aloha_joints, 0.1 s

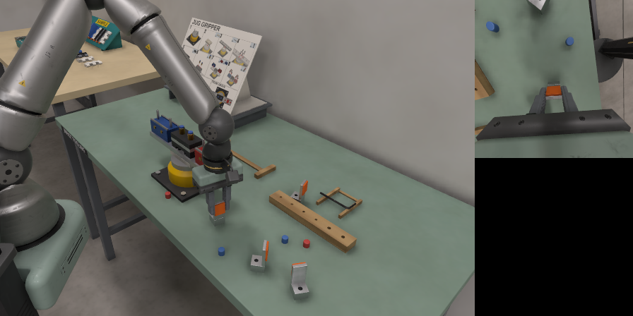R joints 40 36 -40 122 39 36 42, 163 -408 857, 0 0 -100, -51 86 0, 29. Torso joints 511. Base. Camera -528 -466 1433, 85 2 -53, 2 -100 0
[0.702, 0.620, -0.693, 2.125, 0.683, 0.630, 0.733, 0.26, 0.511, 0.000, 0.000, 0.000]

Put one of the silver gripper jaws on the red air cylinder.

[0.677, 0.591, -0.725, 2.126, 0.654, 0.656, 0.756, 0.00, 0.512, 0.000, 0.000, 0.000]
